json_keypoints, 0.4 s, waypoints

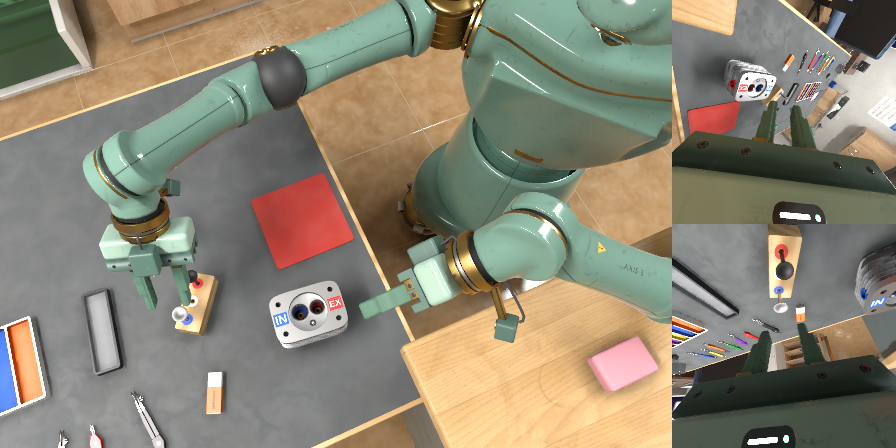R 772 -414 911, 46 28 -84, -54 84 -2, 38. L 671 -140 993, 51 -58 -63, 60 -28 75, 20. Camera 824 -113 1633, -33 -18 -93, -44 90 -1
{"right": {"points": [716.7, -447.9, 1012.3, 787.7, -438.4, 911.8, 756.6, -390.0, 910.9]}, "left": {"points": [610.3, -69.8, 1069.4, 683.5, -145.4, 1008.3, 659.5, -134.0, 978.5]}}

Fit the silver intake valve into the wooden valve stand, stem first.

{"right": {"points": [705.9, -454.4, 1051.4, 776.7, -444.9, 950.7, 745.6, -396.5, 949.9]}, "left": {"points": [610.3, -69.7, 1069.3, 683.5, -145.3, 1008.2, 659.5, -133.9, 978.4]}}
